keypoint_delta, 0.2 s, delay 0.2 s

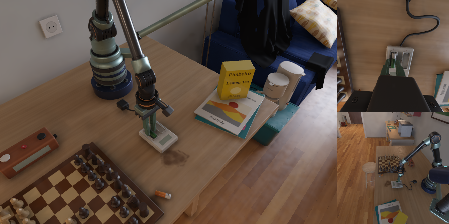R -68 661 528, -1 100 1, 70 0 72, 16. Camera 710, -1 73 68, 100 1 0

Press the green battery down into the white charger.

R500498500511501511489501488
